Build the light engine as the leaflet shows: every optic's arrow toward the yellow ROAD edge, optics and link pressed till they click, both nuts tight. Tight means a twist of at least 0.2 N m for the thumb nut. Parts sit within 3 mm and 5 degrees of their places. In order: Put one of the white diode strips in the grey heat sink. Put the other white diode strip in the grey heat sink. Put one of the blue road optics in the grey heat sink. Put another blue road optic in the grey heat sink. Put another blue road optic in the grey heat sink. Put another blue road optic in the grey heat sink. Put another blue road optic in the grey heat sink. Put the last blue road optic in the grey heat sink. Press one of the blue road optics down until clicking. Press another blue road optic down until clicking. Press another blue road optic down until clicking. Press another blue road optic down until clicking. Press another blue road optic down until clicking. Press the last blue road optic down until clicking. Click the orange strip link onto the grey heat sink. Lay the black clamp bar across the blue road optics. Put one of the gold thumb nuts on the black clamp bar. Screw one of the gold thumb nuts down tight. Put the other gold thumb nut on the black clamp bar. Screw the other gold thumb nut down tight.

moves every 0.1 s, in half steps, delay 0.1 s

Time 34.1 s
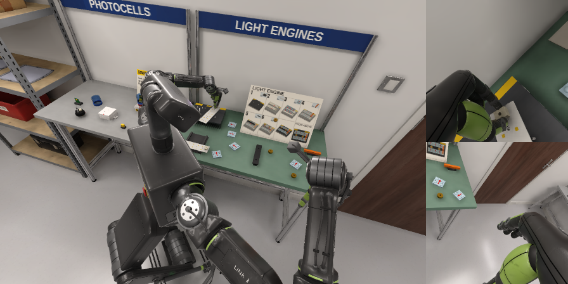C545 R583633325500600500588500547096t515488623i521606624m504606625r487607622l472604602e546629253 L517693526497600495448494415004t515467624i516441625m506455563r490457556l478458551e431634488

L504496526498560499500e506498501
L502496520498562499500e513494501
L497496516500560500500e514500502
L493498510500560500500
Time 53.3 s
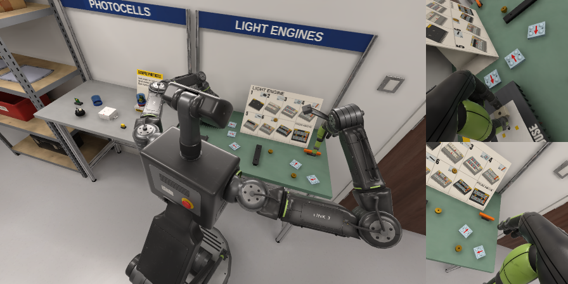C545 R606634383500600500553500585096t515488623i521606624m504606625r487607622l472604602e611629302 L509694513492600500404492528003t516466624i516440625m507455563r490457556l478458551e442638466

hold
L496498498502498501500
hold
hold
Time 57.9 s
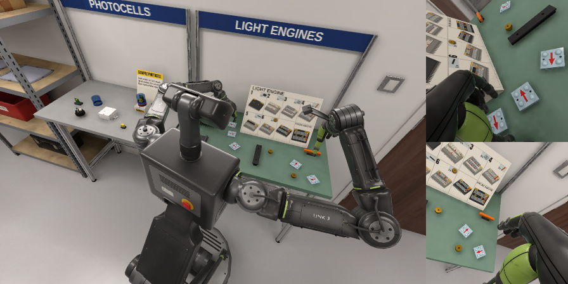C545 R607634382500600500553500585096t515488623i521606624m504606625r487607622l472604602e611629303 L538700492498600500405498531041t515492624i515415625m506457574r490460565l478460558e452640466

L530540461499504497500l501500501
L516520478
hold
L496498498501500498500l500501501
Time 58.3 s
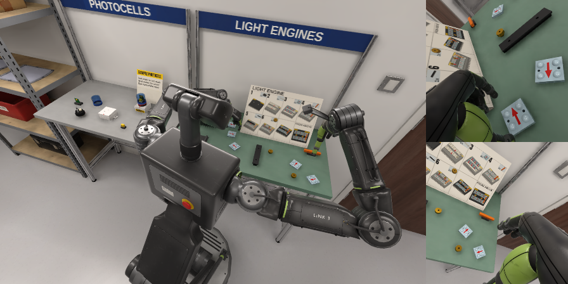C545 R606634383500600500553500585096t515488623i521606624m504606625r487607622l472604602e611629303 L543706486499600500406499533041t515492624i515415625m506457574r490460566l479460559e454643465

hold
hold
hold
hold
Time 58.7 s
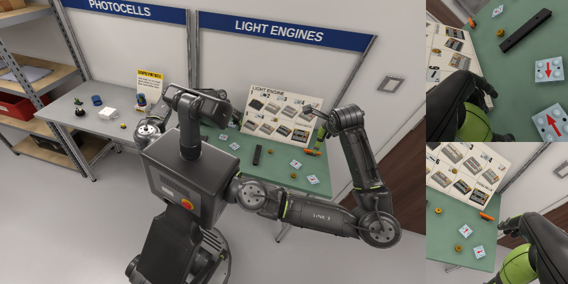C545 R606633383500600500553500585096t515488623i521606624m504606625r487607622l472604602e611629302 L542706486500600500406500533041t515492625i515415625m506457574r490460566l478461560e454643466

L482496490
L466494479500502500500e465486505
L450494470e446480505
L445496466500502500500
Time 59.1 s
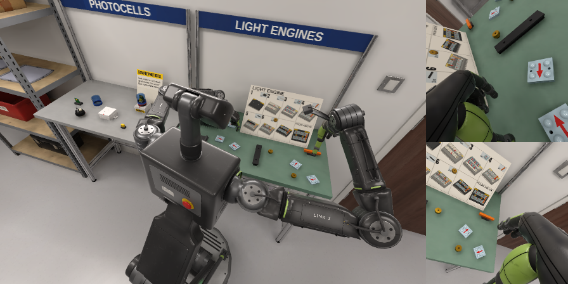C545 R607633383500600500553500585096t515488623i521606624m504606625r487607622l472604602e611629302 L536706483500600500406500534041t515492625i515415625m506457574r490460566l478461560e446641466

L450500470500502500500
L464498478
L480498487
hold
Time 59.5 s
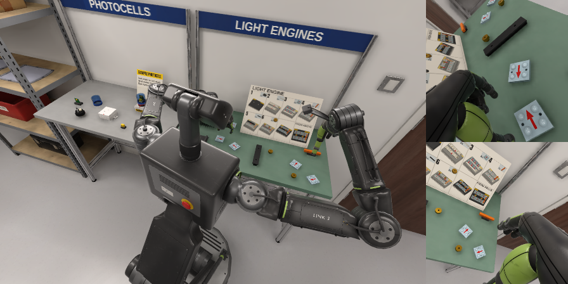C545 R606633382500600500553500585096t515488623i521606624m504606625r487607622l472604602e611629302 L529706478500600500406500534041t515492625i515415625m506457574r490460566l478461560e438640466

hold
hold
L486508492
L474518485499500497500
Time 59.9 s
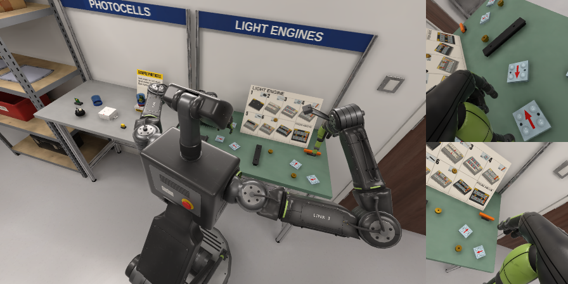C545 R607634383500600500553500585096t515488623i521606624m504606625r487607622l472604602e611629302 L528707477500600500406500535041t515492625i515415625m506457574r490460566l478461560e436640466

L469522480
L473520482499498497500
L482528490
L493536497
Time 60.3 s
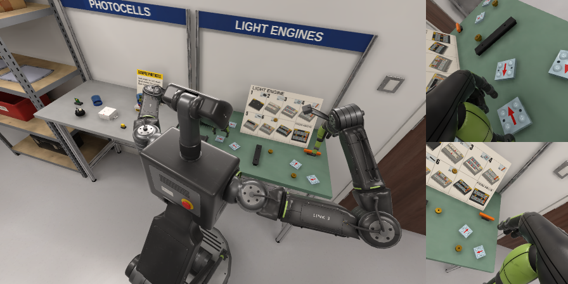C545 R606633382500600500553500585096t515488623i521606624m504606625r487607622l472604602e611629302 L523711474502600499406502534041t515492625i515415625m506457574r490460566l478461560e431642465

L498530499e508510501
L499520497
L498508499
hold
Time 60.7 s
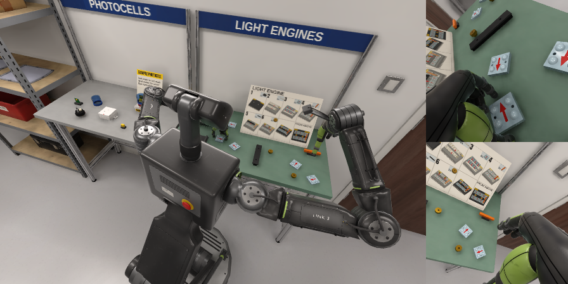C545 R606633382500600500553500585096t515488623i521606624m504606625r487607622l472604602e611630303 L523716474501600499406501534042t515493624i515415625m506457574r490460566l478461560e432644465

Lt500498500
hold
L496506498500500500500
L496502498501500503500
L496500498501500503500t500494500i500505500
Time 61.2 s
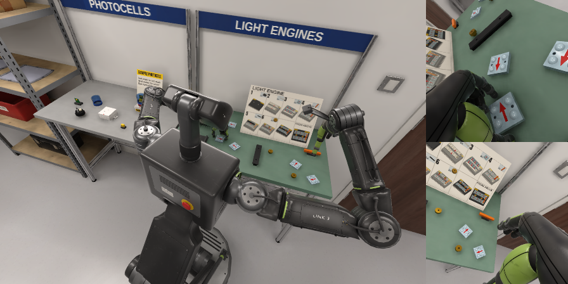C545 R606633382500600500553500585096t515488623i521606624m504606625r487607622l472604602e611630303 L523717474501600500406501534042t515493624i515415625m506457574r490460566l478461560e432644465

Lt500495500
Lt500496500
Lt500497500i500505500
Lt500497500i500505500
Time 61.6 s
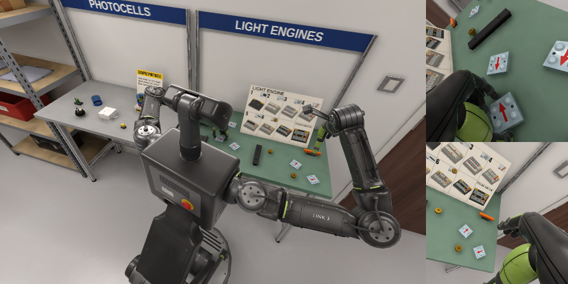C545 R606634383500600500553500585096t515488623i521606624m504606625r487607622l472604602e611630303 L523717474500600500406500534035t515488624i515418625m506457574r490460566l478461560e432643465

Lt500497500i500505500
Lt500496500i500505500
Lt500496500i500505500
Lt500496500i500505500
Lt500498500i500503500
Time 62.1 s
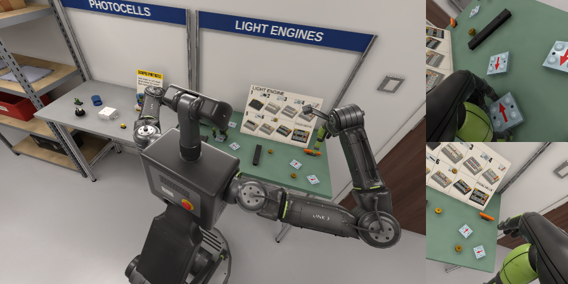C545 R606633382500600500553500585096t515488623i521606624m504606625r487607622l472604602e611630303 L523716474500600500406500534030t515485624i515422626m506457574r490460566l478461560e432643465

Lt500493499i501507499m500500498r500500498l501500498
Lt501489499i502511499m500500497r500500497
Lm500500497l501499497
Lt500489498i501512498m500500497r500500497l501500497
L496498498m500500497r500500497
L496484498m500500497l500500498
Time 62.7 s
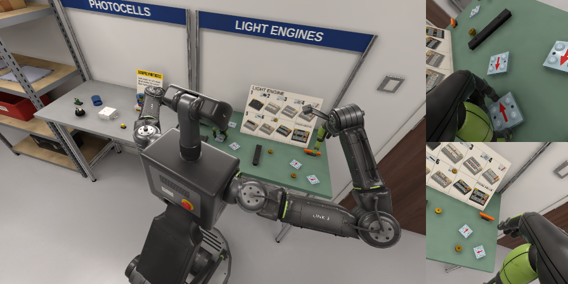C545 R606634383500600500553500585096t515488623i521606624m504606625r487607622l472604602e611630303 L523716474500600500406500534028t515484624i515423626m506457571r490460563l479461556e432643465

L495464502t501488499m500500497r500500497l500500498
L490440513500490500500
L483428530500476500500m500500497r500499497l500499498
L468434554500460500500e465458491
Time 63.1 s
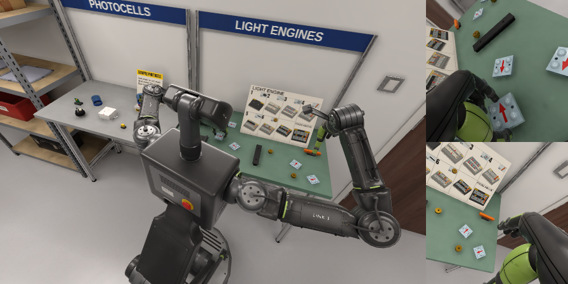C545 R606634383500600500553500585096t515488623i521606624m504606625r487607622l472604602e611630303 L521708476499600500404499528029t515484624i515424625m506456567r490460559l479461554e428638465

L457448575499446502500t501488498m500500497r500499498l500499498e462458488
L452456586500438500500e466464488
L452462586500438500500m500499498r499499498l500499499e471470487
L455472585500438500500e482472490
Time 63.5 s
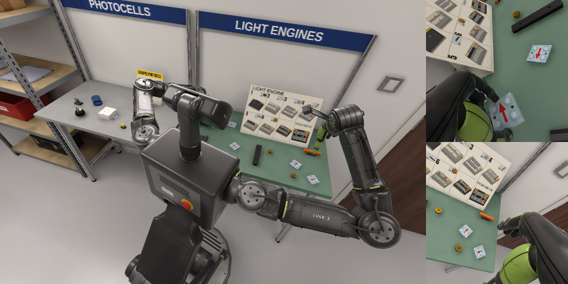C545 R606634383500600500553500585096t515488623i521606624m504606625r487607622l472604602e611630303 L514698490499600500400499493028t515484624i515424625m506456564r491459557l479460552e422632463

L455486585500438500500e493478495
L455494585500438500500
L452498586500438500500e504498502
L453500584501438503500e508500501
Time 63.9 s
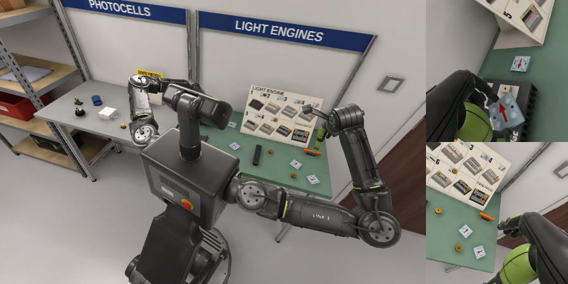C545 R606633383500600500553500585096t515488623i521606624m504606625r487607622l472604602e611629303 L503694512500600499417499444029t515484624i515424625m506455563r490458556l478459551e419627461

L453500584501436503500
L455500585502436501500e523508508
L457502581502440501500
L463508567500450500500
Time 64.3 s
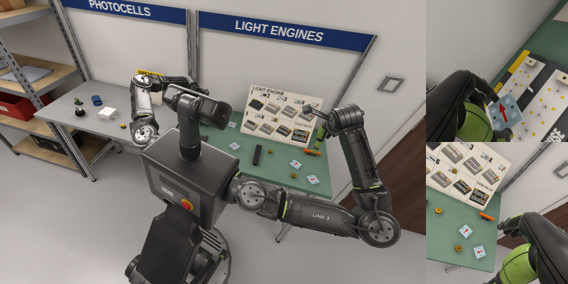C545 R606633383500600500553500585096t515488623i521606624m504606625r487607622l472604602e611630303 L492694531500600499452499412029t515484624i515424625m506455563r490458556l478459551e424628462

L472512549500462500500
L485510524501480503500
L495502507
hold
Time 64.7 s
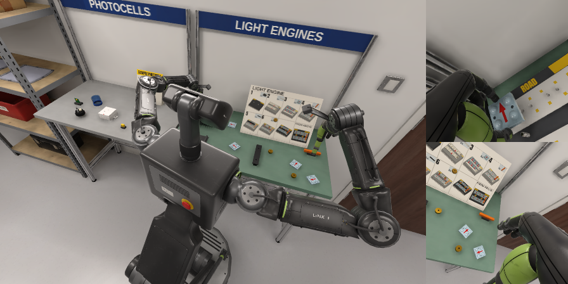C545 R606633383500600500553500585096t515488623i521606624m504606625r487607622l472604602e611630303 L488696540500600499474499404029t515484624i515424625m506455563r490458556l478459551e428630464

L499498497
hold
hold
L501500498
hold
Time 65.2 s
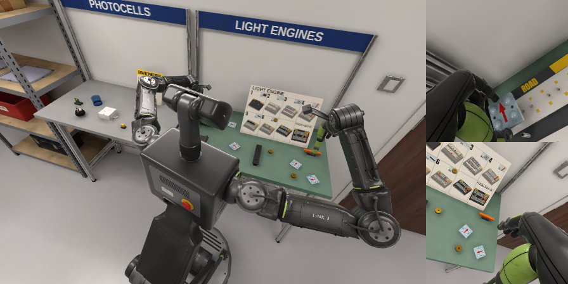C545 R606633383500600500553500585096t515488623i521606624m504606625r487607622l472604602e611630303 L488696540499600499474499404029t515484624i515424625m506455563r490458556l478459551e428630464

hold
hold
L498500499501498498500
L498506499501496498500
L498518499
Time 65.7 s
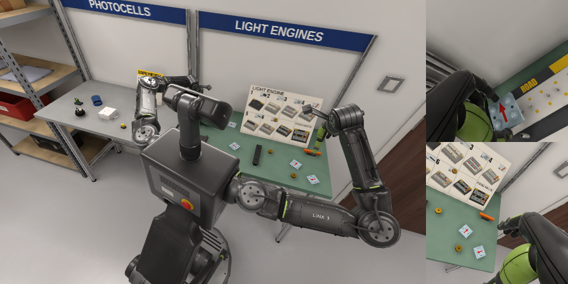C545 R606633383500600500553500585096t515488623i521606624m504606625r487607622l472604602e611630303 L488697540500600499474499403029t515484624i515424625m506455563r490458556l478459551e428630464

L501526498
L499524497
L499514497
L498510499503498499500
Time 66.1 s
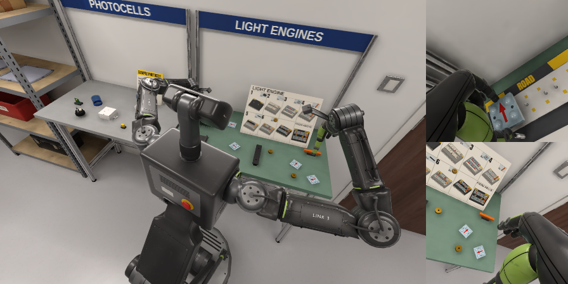C545 R606633383500600500553500585096t515488623i521606624m504606625r487607622l472604602e611630303 L488702540500600499475499403029t515484624i515424625m506455563r490458556l478459551e429632464

L498512499
L499508497500500500500
hold
L498500499
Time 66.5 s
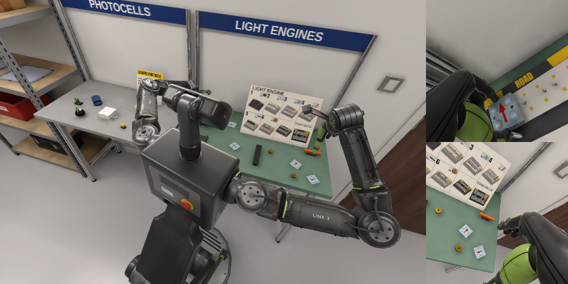C545 R606633383500600500553500585096t515488623i521606624m504606625r487607622l472604602e611630303 L488704540500600500476500403029t515484624i515424625m506455563r490458556l478459551e429633464

hold
Lt501491499i501508499r500499500
Lt500497500i500503500
Lt500501500i500499500r500501500
R498498499 Lt500503500i500497500r500501500
Lt500504500i500496500
hold
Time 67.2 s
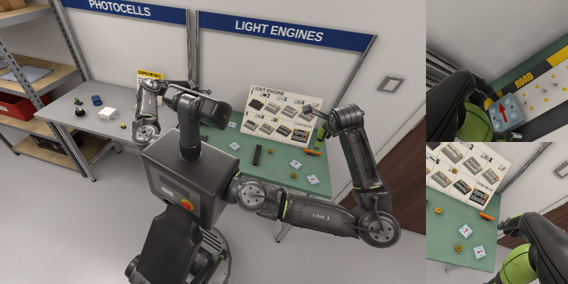C545 R606633383500600500553500585096t515488623i521606624m504606625r487607622l472604602e611630303 L488704540500600500476500403033t515487624i515422625m506455563r490459556l478459551e429633464

Li500497500m500501503r500500502l500501501
Lt501500500m500501506l500501504
L499494497t500503500i500495500m500500507r500501506l500501503
L499480497m500500506r500501504l501501506
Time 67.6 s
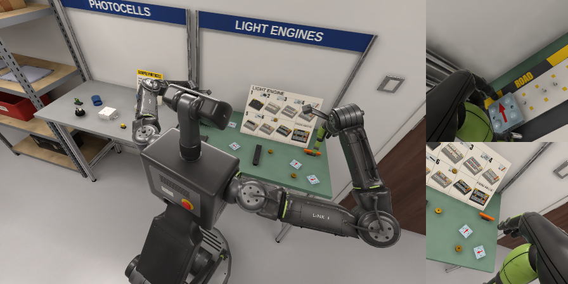C545 R606633383500600500553500585096t515488623i521606624m504606625r487607622l472604602e611630303 L488704540500600500476500403037t515489624i515418625m506456568r490459559l478460554e429633464

L500464496m500500506l501501504e497480497
L506452476500498500500r500500502l501501504e488470493
L513448449500494500500r500500502l500500502e475478492
L522464418500490500500r500500502
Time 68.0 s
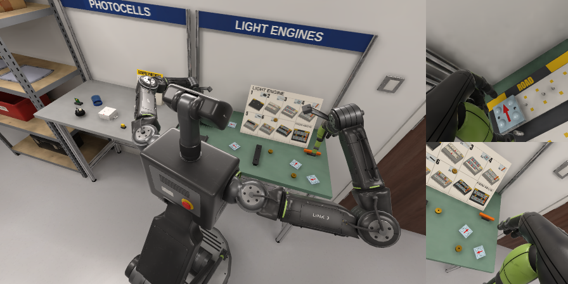C545 R606634383500600500553500585096t515488623i521606624m504606625r487607622l472604602e611630303 L489697537500600500477500403041t515492624i515415625m506457574r490460563l479461558e427629464

L530484395500488500500r500500502
L533496386500486500500r500500502
L534500384497484501500
L534502384497486501500
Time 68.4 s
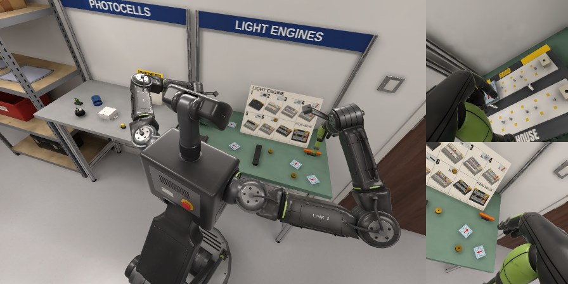C545 R606633383500600500553500585096t515488623i521606624m504606625r487607622l472604602e611630303 L496694511501600501488501401041t515492624i515415625m506457574r490460565l478461559e422625461

L534506384497486501500e531484504
L532514385498486499500e541484507
L532518385498486499500
L532522383497486501500
